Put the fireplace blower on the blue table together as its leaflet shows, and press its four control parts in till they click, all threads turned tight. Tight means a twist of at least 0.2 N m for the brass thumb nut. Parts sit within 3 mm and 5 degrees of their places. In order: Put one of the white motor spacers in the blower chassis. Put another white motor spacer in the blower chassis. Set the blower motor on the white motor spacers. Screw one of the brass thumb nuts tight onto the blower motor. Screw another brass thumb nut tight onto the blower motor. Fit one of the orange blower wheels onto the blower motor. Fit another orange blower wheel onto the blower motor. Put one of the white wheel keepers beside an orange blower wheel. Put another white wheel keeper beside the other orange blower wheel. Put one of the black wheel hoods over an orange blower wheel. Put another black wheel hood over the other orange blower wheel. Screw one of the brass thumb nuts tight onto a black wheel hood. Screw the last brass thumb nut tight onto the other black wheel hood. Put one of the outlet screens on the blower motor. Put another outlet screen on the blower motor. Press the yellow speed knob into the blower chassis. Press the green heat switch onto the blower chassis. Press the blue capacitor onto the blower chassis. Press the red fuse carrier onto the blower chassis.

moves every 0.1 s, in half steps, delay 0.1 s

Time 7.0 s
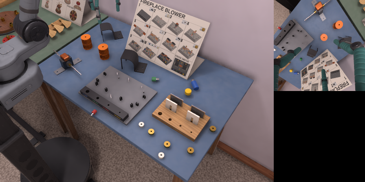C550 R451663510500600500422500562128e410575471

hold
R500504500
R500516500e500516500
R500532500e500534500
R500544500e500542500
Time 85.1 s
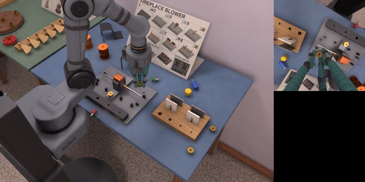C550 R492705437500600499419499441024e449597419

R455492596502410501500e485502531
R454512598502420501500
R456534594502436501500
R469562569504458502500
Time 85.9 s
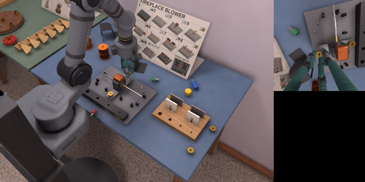C550 R478720466500600499487499401024e452601439

hold
R501500498
hold
hold
hold
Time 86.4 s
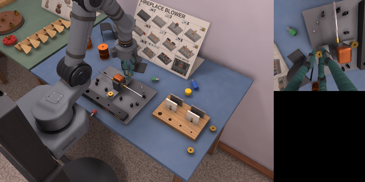C550 R478722466500600500486500401025e454602440

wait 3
R501500498
R500502496
R501506498
R500510500
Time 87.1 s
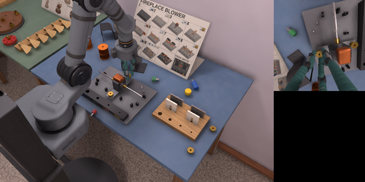C550 R478723465500600500486500401025e454602440

R500512500
R500512500
R500508500
hold
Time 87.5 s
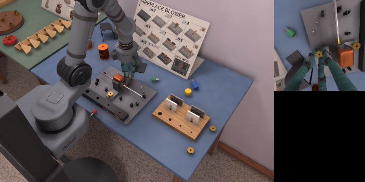C550 R478725465500600500486500401025e455603442

hold
R500502500499542497500
R500502500499586497500
R502502501500602500500
R502502501500602500500
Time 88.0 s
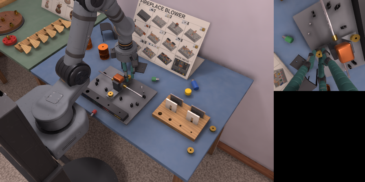C550 R478725465501600500456500410024e454604442

R502502501501602498500
R502502501501604498500
R502502501500604500500
R502502501500602500500
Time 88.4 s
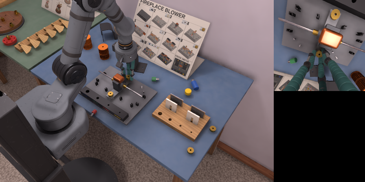C550 R478725465500600500405500467024e453604443

R502502501499602497500
R502502501498604499500e486508507
R503502499500604500500
R503502499501602498500
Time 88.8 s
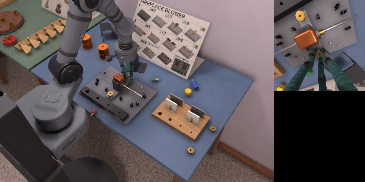C550 R478725465500600499410500544025e450605444

R503504499501602498500
R503504499501602498500
R503504499499602497500
R503504499498602499500
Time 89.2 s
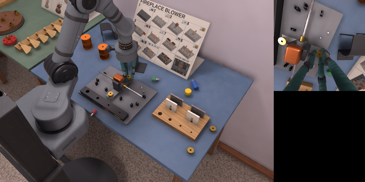C550 R478725466500600500467500594024e449606444

R503504499498602499500
R501504498499604497500
R501504498499604497500
R501504498500602500500
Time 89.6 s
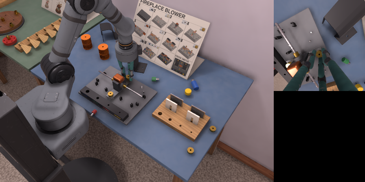C550 R478725466500600500543500590024e447607444

R501504498500602500500
R501504498498602499500
R501504498498602499500
R501504498500602500500
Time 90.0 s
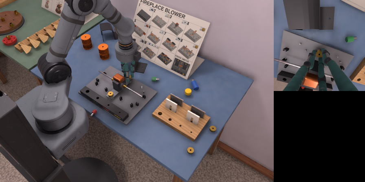C550 R478725466500600500594500534025e446608444

R501504498498602499500
R501504498498602499500
R501504498500602500500
R500504500500596500500
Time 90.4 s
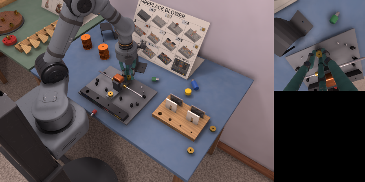C550 R478725466500600500594500467025e445609444

R500504500498560499500
hold
R500504500500502500500
hold
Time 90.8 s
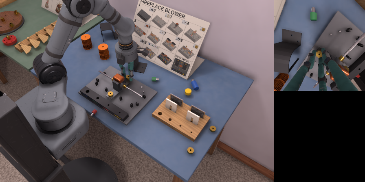C550 R478725465500600500563500422024e444610444

hold
R500500500500500500500
hold
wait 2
R500500500500500500510
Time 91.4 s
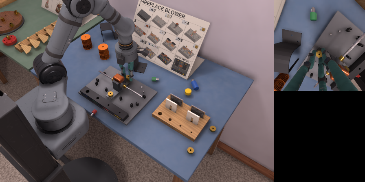C550 R478725465500600500562500422024e444610444

R500500500500500500506
hold
hold
R500500500500496500500
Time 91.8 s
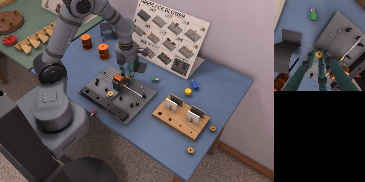C550 R478725465500600500562500422031e444610444

R500500500500460500500
R500500500500414500500
R500502500500392500500
R500502500500388500500
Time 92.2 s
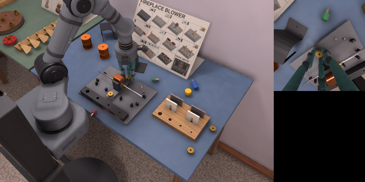C550 R478725465501600500589499455031e444609444

R500500500500388500500
R498500499499386502500
R500500500499386502500
R500500500499388502500
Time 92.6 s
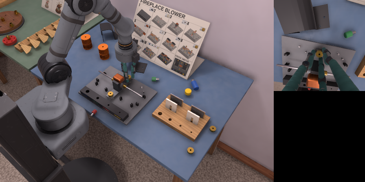C550 R478725465501600499592500539031e446608445

R500500500502388501500
R500500500502386501500
R502500501500386500500
R500500500499388502500
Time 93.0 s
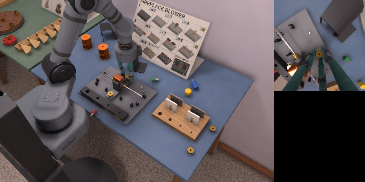C550 R478725465501600500540500592031e448607444

R500500500499388502500
R500500500499388502500
R500500500499386502500
R500500500501386503500
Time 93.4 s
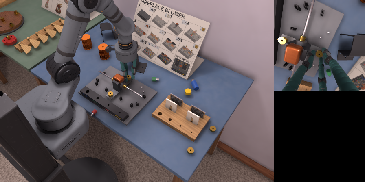C550 R478725466501600499447501585031e450606444

R500500500501388503500
R500500500500388500500
R500500500500388500500
R500500500499388502500
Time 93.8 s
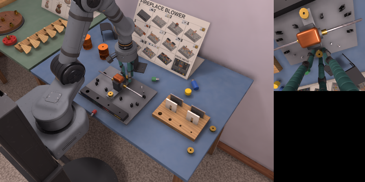C550 R478725466501600500401501514031e452605444

R500500500499386502500
R500500500501386503500
R500500500501388503500e506498496
R500500500500392500490
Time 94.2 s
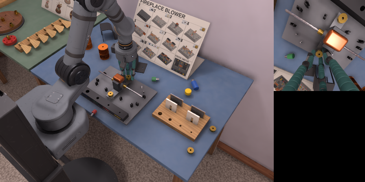C550 R478725465500600500425500434031e454604442

R500500500500426500500
R500500500500470500500
hold
R500500500500504500500
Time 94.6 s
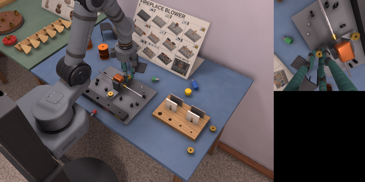C550 R478725466501600500461500408025e455604442

R500500500500540500494
R501500498500586500500
R501500498500610500500
R501500498500614500500
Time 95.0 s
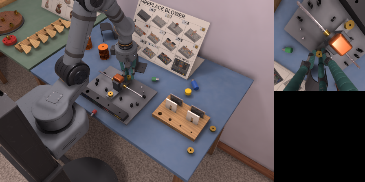C550 R478725466500600500426500433025e454604442

R501500498500614500500
R500500500500614500500
R500500500500614500500
R500500500499614497500
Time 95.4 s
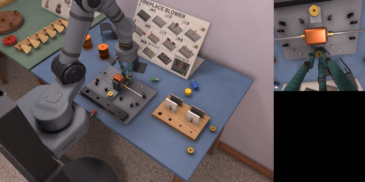C550 R478725466500600500401500514025e453605443

R500500500499614497500
R500500500500614500500
R500500500500614500500
R500500500501614498500
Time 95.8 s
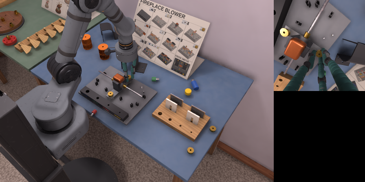C550 R478725466500600499447501585025e451605444

R500500500501614498500
R500500500501614498500
R500500500501614498500
R500502500500616500500
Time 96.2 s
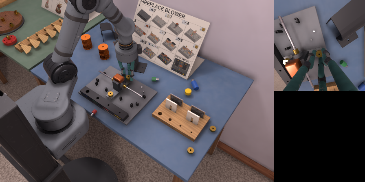C550 R478725465500600500531500595025e449606444

R499502502498616499500
R499502502499614497500
R499502502501614498500
R500502500501614498500
